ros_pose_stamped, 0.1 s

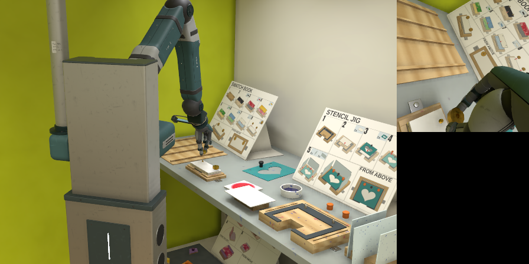R 514 -90 73, 0 0 -100, 97 -23 0, 10, tips 15 28 124, 15 62 125, 6 45 63. Base. Camera -1297 -591 683, 92 27 -27, 28 -96 0
pose: {position: {x: 0.5142, y: -0.0895, z: 0.0733}, orientation: {x: 0.783, y: 0.622, z: 0.001, w: 0.001}}
gripper: {position: 0.0099}
thumb: {thumb_x: 0.0151, thumb_y: 0.0284, thumb_z: 0.1239}
index: {index_x: 0.0154, index_y: 0.0620, index_z: 0.1250}
middle: {middle_x: 0.0063, middle_y: 0.0446, middle_z: 0.0627}
base: {forward: 0.0000, left: 0.0000, turn_left: 0.000}

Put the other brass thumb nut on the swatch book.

pose: {position: {x: 0.5159, y: -0.0880, z: 0.0662}, orientation: {x: 0.784, y: 0.621, z: 0.001, w: 0.002}}
gripper: {position: 0.0000}
thumb: {thumb_x: 0.0161, thumb_y: 0.0380, thumb_z: 0.1215}
index: {index_x: 0.0171, index_y: 0.0525, index_z: 0.1220}
middle: {middle_x: 0.0063, middle_y: 0.0447, middle_z: 0.0628}
